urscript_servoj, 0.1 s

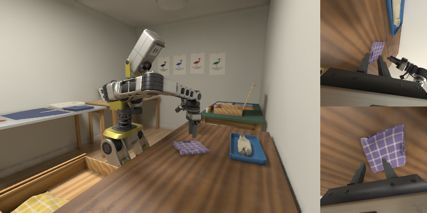R joints 101 17 -107 93 -79 76 -142, 433 -27 906, -1 0 -100, -57 82 1, 48. L joints 94 109 -105 137 107 -40 -126, 330 268 949, 48 -59 -66, 41 -51 75, 24. Torso joints 380. Base. Camera 666 -860 1203, -46 87 -17, 89 46 0
servoj([1.7632, 0.2917, -1.8737, 1.6253, -1.3850, 1.3192, -2.4729]) # right
rq_move(145) # right
servoj([1.6399, 1.9077, -1.8357, 2.3948, 1.8740, -0.6903, -2.2021]) # left
rq_move(199) # left
set_torso([0.380])
set_base([0.000, 0.000, 0.0000])

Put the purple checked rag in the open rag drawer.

servoj([1.7581, 0.2898, -1.8729, 1.5920, -1.3912, 1.3259, -2.5301]) # right
set_base([0.000, 0.000, -0.0001])
